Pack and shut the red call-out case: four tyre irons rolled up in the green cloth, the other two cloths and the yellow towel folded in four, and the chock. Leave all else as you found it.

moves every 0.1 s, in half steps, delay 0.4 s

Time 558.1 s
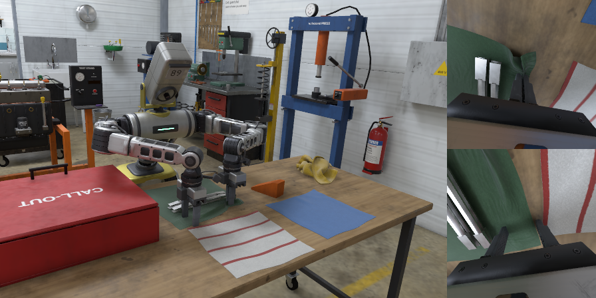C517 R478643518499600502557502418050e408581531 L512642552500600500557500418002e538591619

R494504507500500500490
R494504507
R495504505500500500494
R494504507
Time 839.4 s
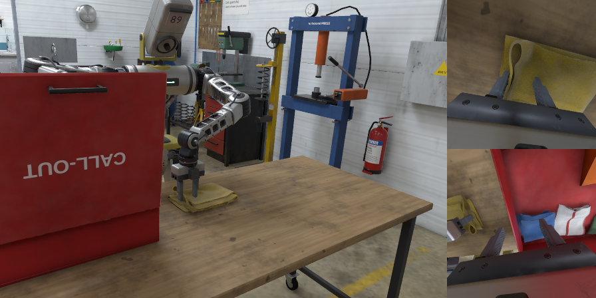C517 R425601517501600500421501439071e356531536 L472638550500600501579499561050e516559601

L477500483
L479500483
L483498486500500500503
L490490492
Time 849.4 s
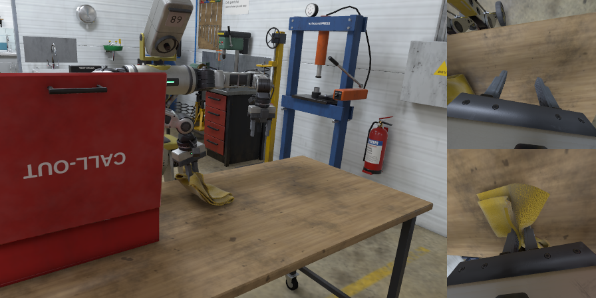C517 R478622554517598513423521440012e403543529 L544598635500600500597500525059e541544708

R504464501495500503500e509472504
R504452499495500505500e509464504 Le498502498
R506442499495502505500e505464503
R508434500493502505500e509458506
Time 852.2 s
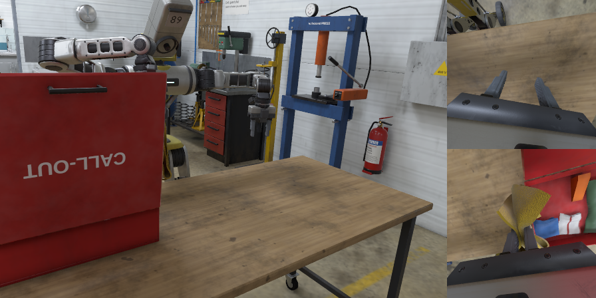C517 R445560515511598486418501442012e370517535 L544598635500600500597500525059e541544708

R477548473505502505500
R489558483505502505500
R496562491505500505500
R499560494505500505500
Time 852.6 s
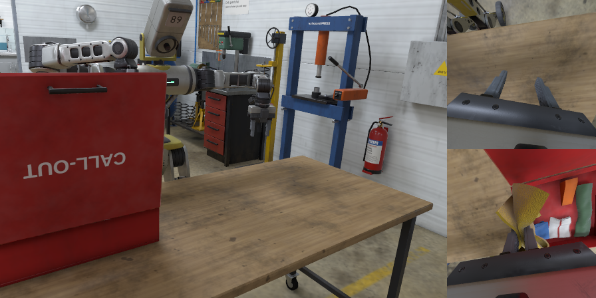C517 R433565503509599487418500442012e361522536 L544598635500600500597500525059e541544708

R501560496505500505500
R500556498503500505500e507510495
R500550498
R498544498
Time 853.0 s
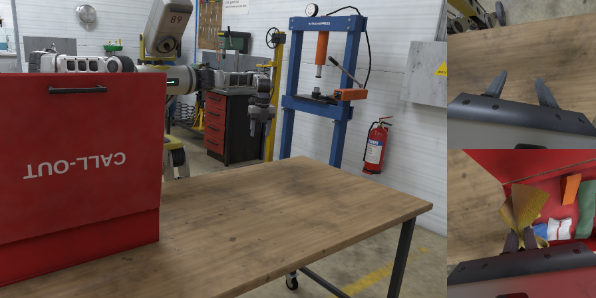C517 R431577500506599492418500442012e362526535 L544598635500600500597500525059e541544708

R495544495
R491542492500502500500
R488538491502502498500
R484534490
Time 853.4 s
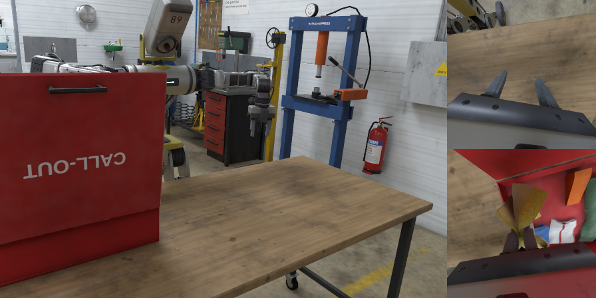C517 R431590500504600494418500442012e364530533 L544598635500600500597500525059e541544708

R482532488500500498500
R484528488500500498500
R488522491500500498500
R491514494
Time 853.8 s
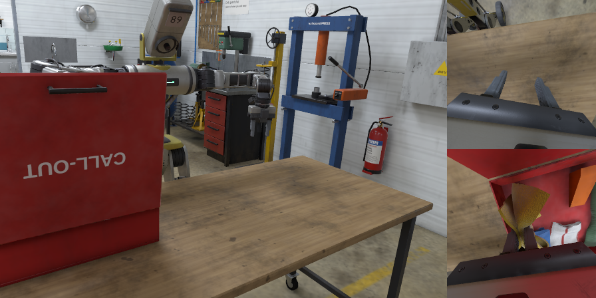C517 R429598498505600495418502443012e362533533 L544598635500600500597500525059e541544708

hold
hold
hold
hold
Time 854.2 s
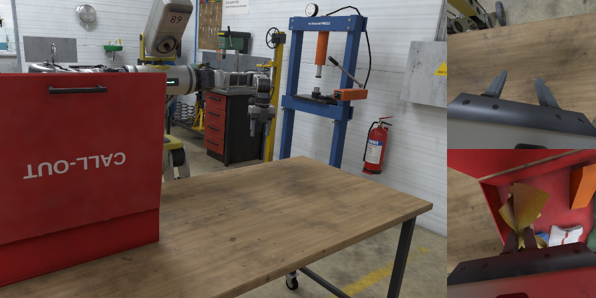C517 R426604496507600496418503443012e360536533 L544598635500600500597500525059e541544708

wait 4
R503492503
R507484506
R512474511500500502500
R517468514499500504500
R521462517497502503500
R523462519497502503500
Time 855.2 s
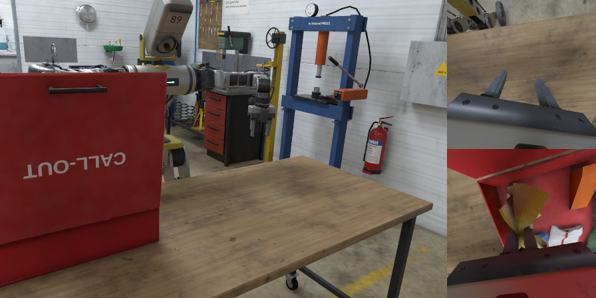C517 R426602496507600496418503443012e361535533 L544598635500600500597500525059e541544708

R524472520e517480497
R526484520500500502500
R528494520
R526502520500500502500
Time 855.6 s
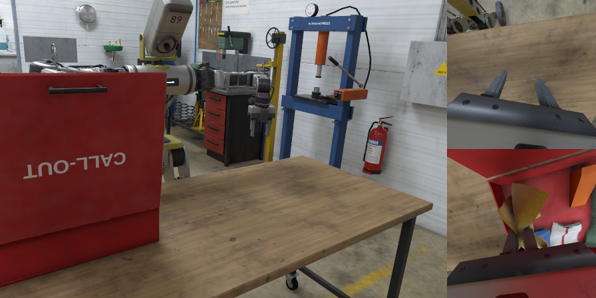C517 R430596499506600495418502443012e362533533 L544598635500600500597500525059e541544708

R516514514
R505522503
R497524497
R491526494
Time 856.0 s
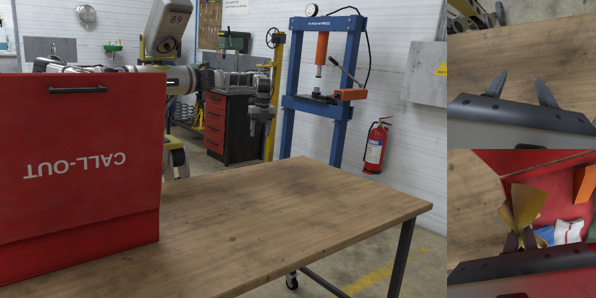C517 R435592503505600495418501443012e366530532 L544598635500600500597500525059e541544708

R486526491500500500500
R481526486500500498500
R475526482501500496500
R475524482501500496500
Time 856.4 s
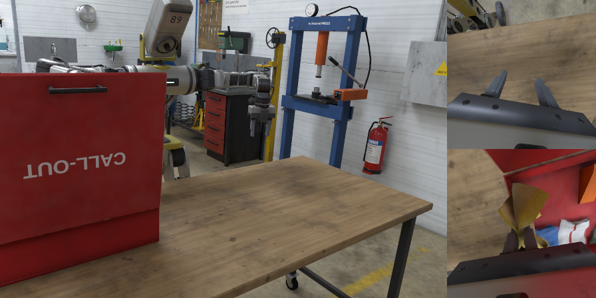C517 R437597505504600495418500443012e367532532 L544598635500600500597500525059e541544708

R473524482
R474524480502500498500
R474524480
R473524482500502498500
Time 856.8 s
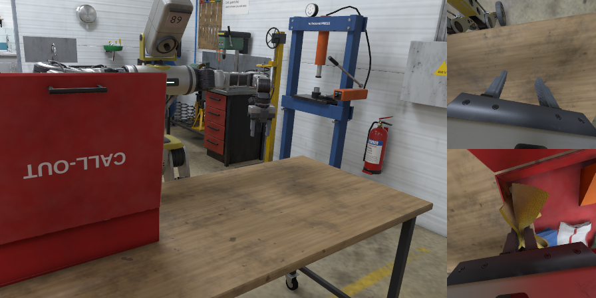C517 R433603502507600496418503442012e363535532 L544598635500600500597500525059e541544708

R473524482500500498500
R474522480500500498500
R476524480
R476524480500500498500
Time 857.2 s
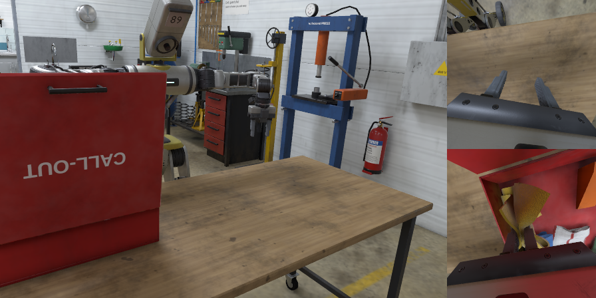C517 R428607498508600497418505442012e361537533 L544598635500600500597500525059e541544708

R475526482502500498500
R475526482
R475526484500500498500
R475526484501500496500e495506503
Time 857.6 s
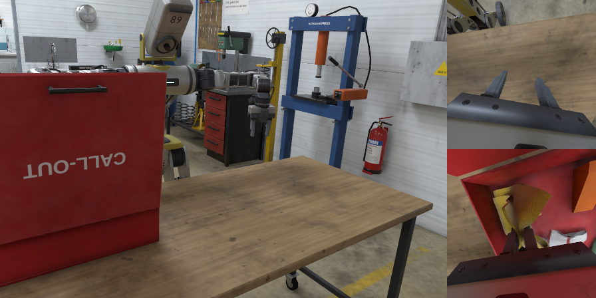C517 R422612494509600497418506442012e359539534 L544598635500600500597500525059e541544708

R475528482e500506500
R477528483502500498500
R481528486
R483526486500500498500
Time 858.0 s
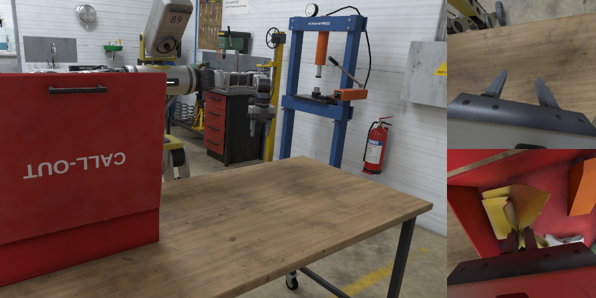C517 R416619490511599499419508442012e357542534 L544598635500600500597500525059e541544708

R486526491
R488524491
R491524494
R491522494
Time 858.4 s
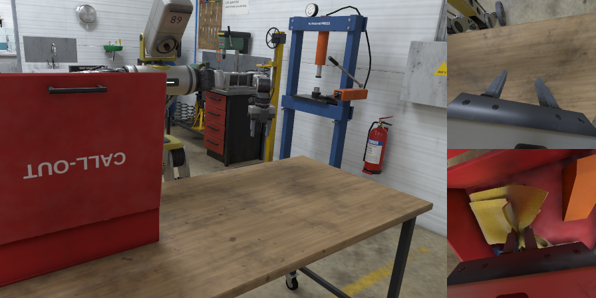C517 R411625486512599500419510442012e357545534 L544598635500600500597500525059e541544708

R493520494
R495516495
R497510497
hold
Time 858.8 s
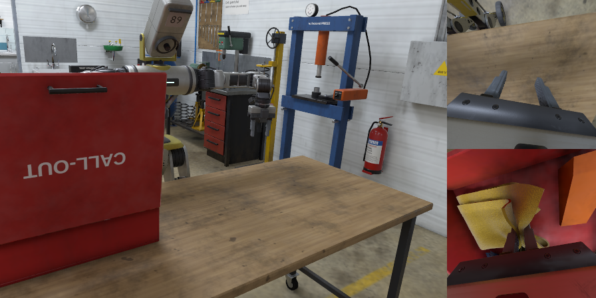C517 R409630485513599500419511442012e358546534 L544598635500600500597500525059e541544708

hold
hold
hold
hold
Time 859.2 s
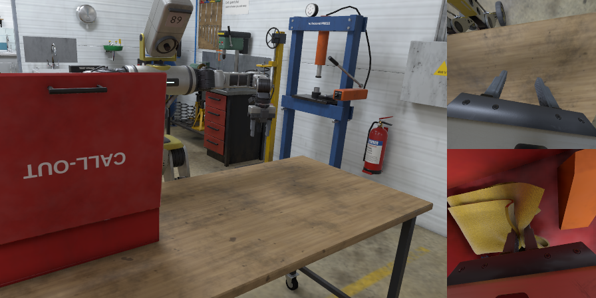C517 R408634484513599500419511442012e359548534 L544598635500600500597500525059e541544708

hold
R496502499500500502510
R493504496497500503520
R491502494497502505500
R490500492496502507513
R490500492494500507500
R490502492494500507511
R488500491497500505500
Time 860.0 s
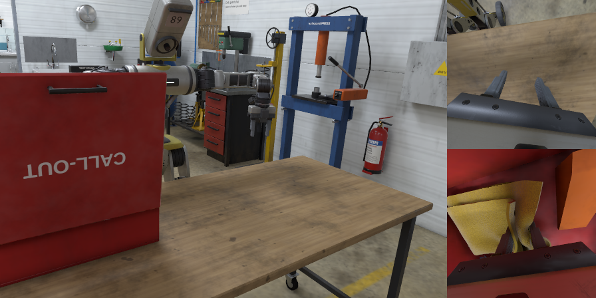C517 R407634483511599499419509442032e359548534 L544598635500600500597500525059e541544708

R489498494497500503500
hold
R498500500
hold
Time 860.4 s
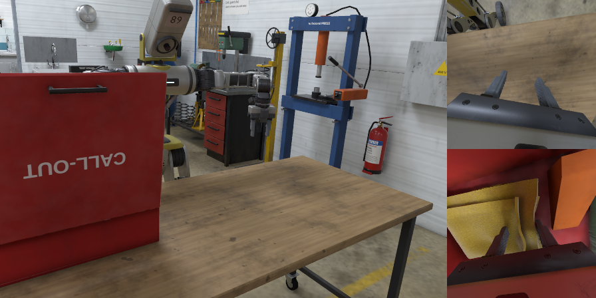C517 R404634481506600496418503442056e359548534 L544598635500600500597500525059e541544708

hold
hold
R500488500
R500476500
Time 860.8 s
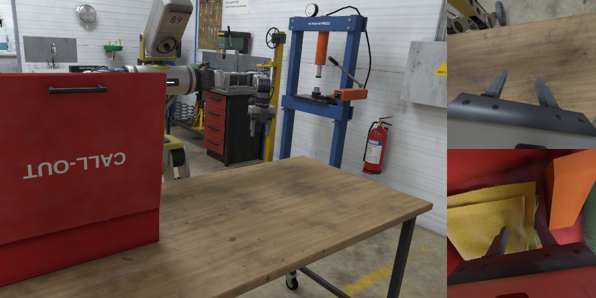C517 R403634481505600494418501442056e359547534 L544598635500600500597500525059e541544708

R502464502
R501456504
R503452507
R502454509500498502500
R506456511500488502500
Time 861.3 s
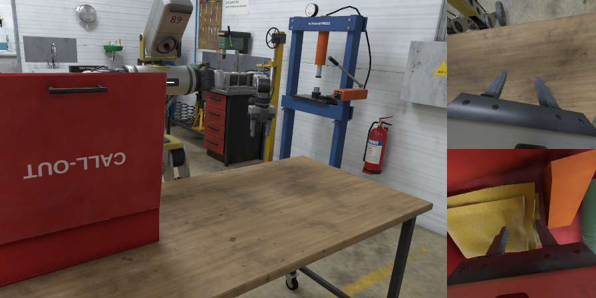C517 R403630481505600494418501443056e357546534 L544598635500600500597500525059e541544708

R507456516498478502497
R508452520498472502500e484480509
R511448525497468503500e483476511
R513446527497466503500
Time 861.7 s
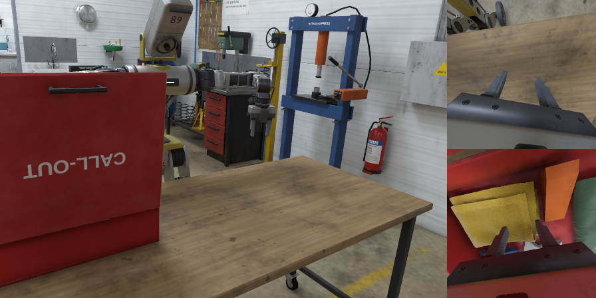C517 R403620482504600494419500441056e354542536 L544598635500600500597500525059e541544708

R512448529498466502500
R512448529498466502500
R514450530497466503497
R517450528495466503500
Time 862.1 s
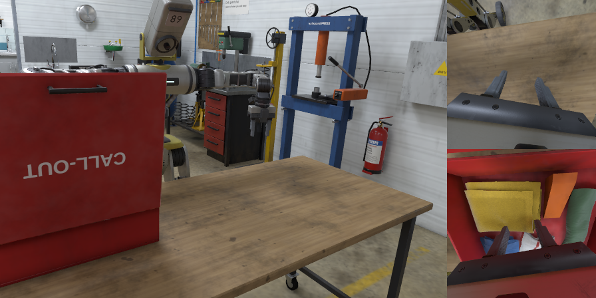C517 R406609487504600492434497425053e350538538 L544598635500600500597500525059e541544708

R517452528496466501495
R517458528497466503500
R515464526497466505500
R516466522495466505500
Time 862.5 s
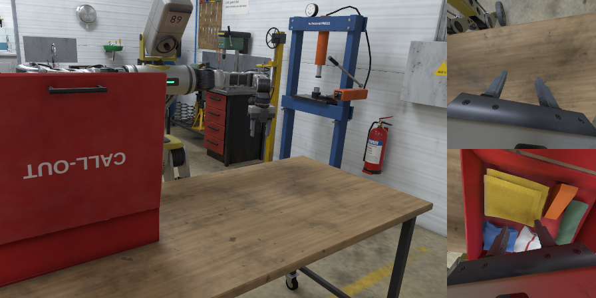C517 R408599493504600491453494412053e348536540 L544598635500600500597500525059e541544708

R516466522495468505500
R515468524495468505500
R517468524495466503496
R517468524495466505500
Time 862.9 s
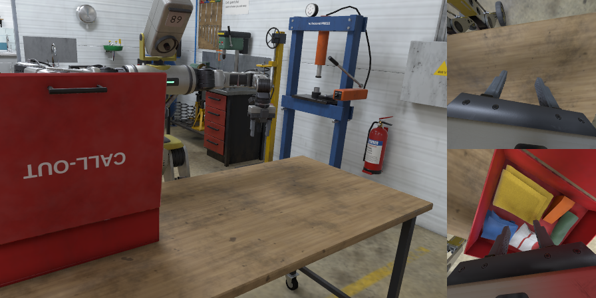C517 R412589499504599489480490402048e347534541 L544598635500600500597500525059e541544708

R517468524495468505495e506482499
R519468525495468505500
R519468525495466505500
R517468524495466505500
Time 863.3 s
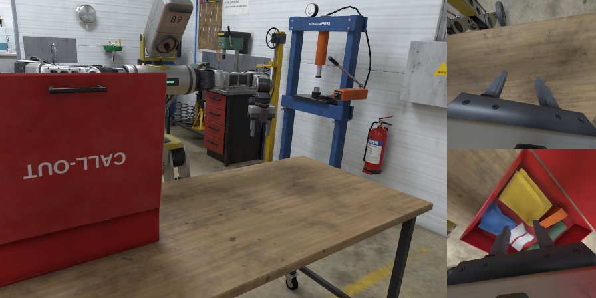C517 R415582504504599485506485401044e347532541 L544598635500600500597500525059e541544708

R517470524497468505497
R516472522497470503500
R515476517495474503500
R512482513498482502500
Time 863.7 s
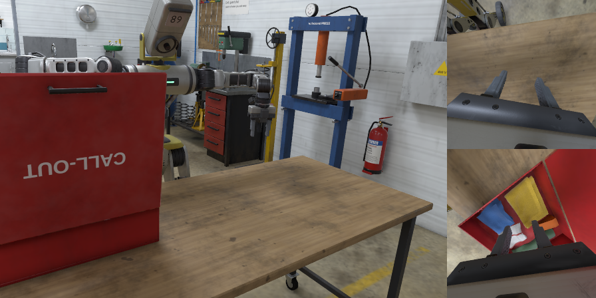C517 R419575510504598482531482407043e349529540 L544598635500600500597500525059e541544708

R506488509500488502500
hold
hold
R500500500500500500500
